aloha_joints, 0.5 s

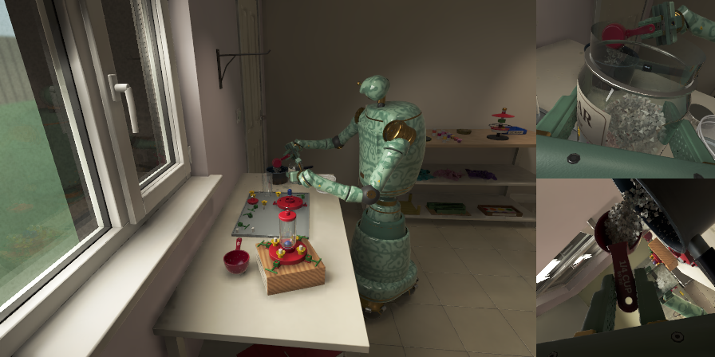R joints 27 45 -18 91 139 -56 -124, 563 -234 947, 50 86 -11, -46 16 -87, 21. L joints 37 20 -20 88 118 -79 138, 547 60 943, 17 -96 -21, -98 -17 0, 78. Torso joints 294. Base. Camera 754 1588 1525, -4 -93 -37, -100 5 -4
[0.649, 0.353, -0.356, 1.536, 2.065, -1.383, 2.411, 0.71, 0.463, 0.782, -0.306, 1.580, 2.429, -0.981, -2.161, 0.19, 0.294, 0.000, 0.000, 0.000]

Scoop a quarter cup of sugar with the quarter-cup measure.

[0.649, 0.354, -0.356, 1.539, 2.064, -1.382, 2.414, 0.62, 0.249, 0.411, 0.033, 1.561, 2.547, -1.017, -2.198, 0.00, 0.294, 0.000, 0.000, 0.000]
